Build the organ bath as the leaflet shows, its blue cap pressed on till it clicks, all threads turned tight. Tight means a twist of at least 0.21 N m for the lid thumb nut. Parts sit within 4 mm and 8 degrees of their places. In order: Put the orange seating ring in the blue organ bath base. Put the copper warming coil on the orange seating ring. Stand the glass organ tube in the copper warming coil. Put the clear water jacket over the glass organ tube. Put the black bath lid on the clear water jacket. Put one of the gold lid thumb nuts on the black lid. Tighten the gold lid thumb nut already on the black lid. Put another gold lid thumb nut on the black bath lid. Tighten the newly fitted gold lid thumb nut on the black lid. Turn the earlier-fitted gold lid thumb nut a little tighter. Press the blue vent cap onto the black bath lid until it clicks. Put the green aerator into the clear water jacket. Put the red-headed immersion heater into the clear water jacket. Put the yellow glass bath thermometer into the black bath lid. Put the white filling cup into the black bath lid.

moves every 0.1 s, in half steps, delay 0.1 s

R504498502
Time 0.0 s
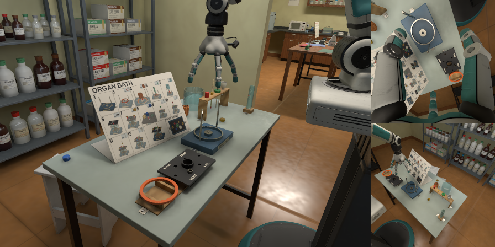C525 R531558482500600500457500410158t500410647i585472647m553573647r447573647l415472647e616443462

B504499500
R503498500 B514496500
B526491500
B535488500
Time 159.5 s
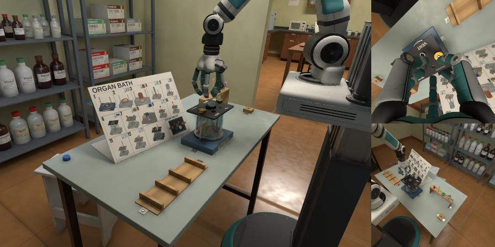C525 R528578487500600500406500535039t500472647i527491646m516522646r484522647l473491647e598444476

R491556494498438501500
R499552498498466501500
R503542500
R503530500
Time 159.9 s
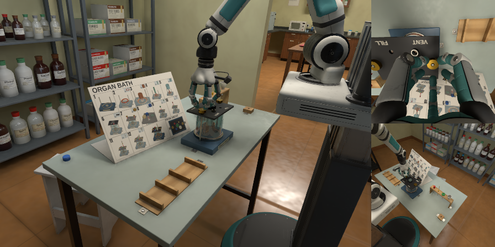C525 R525589485500600500400500497039t500472647i527491646m516522646r484522647l473491647e588448477

R503520500t500502500i499501500m499499500r501499500l501501500
R503510500t500505500i495502500m497496500r503496500l505502500
Rt500509500i492503500m495494500r505493500l508503500
Rt500511500i490503500m494492500r506491500l511503500
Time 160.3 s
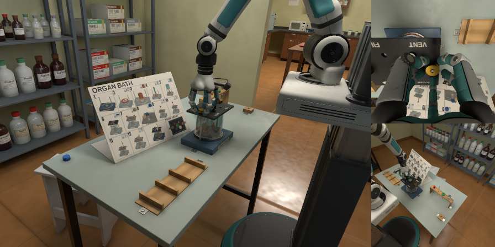C525 R525593485500600500400500497031t500477647i523492647m514520646r486519647l477492647e586449478

Rt500504500i494502500m496495500r503495500l506502500
Rt500505496i493502495m496494495r505494495l508502495
Rt500514490i483505487m489484487r512484486l519506486
Rt500519487i478507483m485480482r515479481l524508481
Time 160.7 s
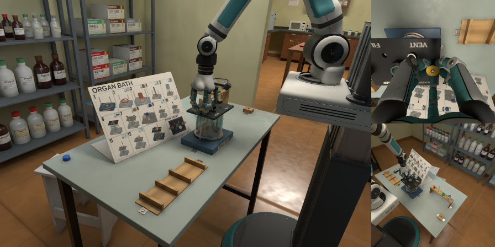C525 R525593485500600500400500497025t500479647i519494646m512516646r488516647l480493647e586449478

Rt500514492i484505490m489485489r511484488l519507488
Rt500516490i481506488m488483487r512482486l520508486
Rt500518489i479507486m487481485r513480485l523509485
Rt500516491i481506488m488483487r511482487l520508487
Rt500518489i479507486m487481485r513480484l523509484
R503494500501502502500t500520488i476508484m485478483r515478482l525510482
R503494500501516502500
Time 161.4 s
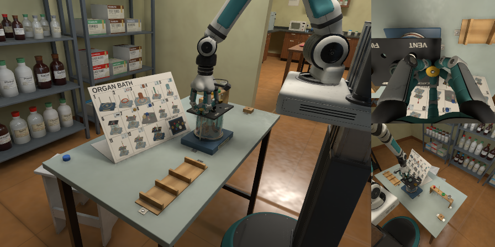C525 R525594485500600500400500497023t500480645i518494644m511516645r489515645l481493645e586449477

R503494500500532500500t500518489i479507486m487481485r512480485l522509485
R501494502500542500500t500519488i478507485m486480483r513478483l524508483
R501494502500544500500t500520488i477509484m484479482r512476482l526506482
R503494500498542501500i478511484m483481483r511475482l527504482
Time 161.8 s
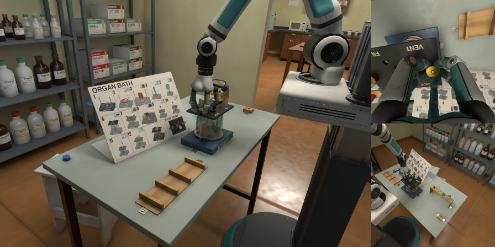C525 R525594485500600501402500521022t500480645i516491644m513514644r492517645l481497645e585449477

R503494500498542501500i479513484m482482484r509474482l527502482
R503492500501542502500i480515484m481483484r508473482l528500482
R503492500500542500500
R503492500500544500500i480516485m480484484r506472482l528498482
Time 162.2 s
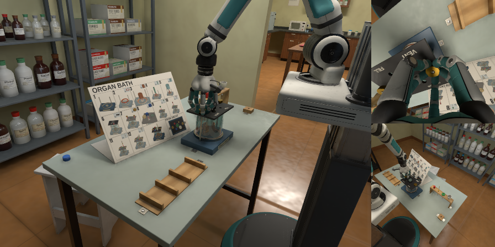C525 R525594485500600501413499549022t500481645i516490644m514512644r493518645l480498645e586449477

R503492500500544500500i481517485l529498482
R503492500501542502500
R503492500501542502500i481518484m480485483r506471481l529497481
R503492500498544501500
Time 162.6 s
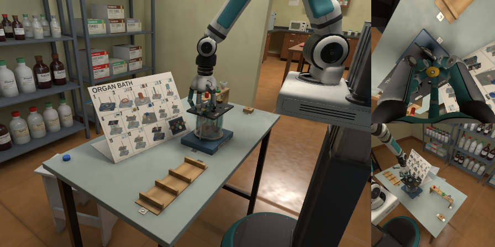C525 R525594485500600501432499573022t500481645i516491644m513513644r492517645l481497645e586449477

R503494500498542501500i481519485m479485484r505470481l530496481
R503492500500532500500
R503492500500522500500
R503494500500516500500i482519484r505470480
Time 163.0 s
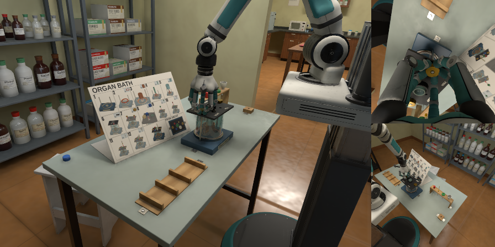C525 R525594485500600501453500588021t500481645i516492644m511514644r491517645l481494645e585449477

R503494500500516500500
R503494500500516500500
R503494500501516502500i482520484r505469480l530499480
R503494500501516502500
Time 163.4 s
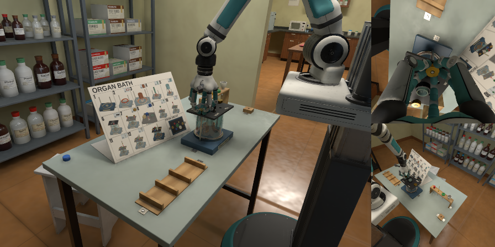C525 R525594485500600501462500593021t500481645i516492644m511514644r491517645l481494645e585449477

R503494500498516501500r504468480
R503494500498516501500
R504494499500518500500
R504494499500518500500
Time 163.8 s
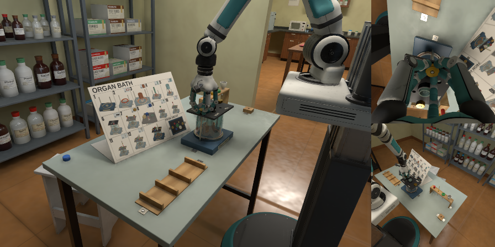C525 R525594485500600501473499596021t500481645i517494644m510515644r490517645l481493645e585449477

R504494499500516500500
R506494501500516500500i483519485m483484485r504468479l530501480
R504494499500518500500
R504494499500518500500
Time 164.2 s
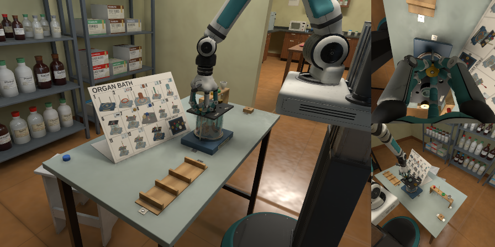C525 R525594485500600501482499598022t500481645i517494644m510515644r490517645l481493645e585449477

R504494499500516500500r503467478l531502479
R504494499500516500500
R504494499500518500500
R503498500500496500500
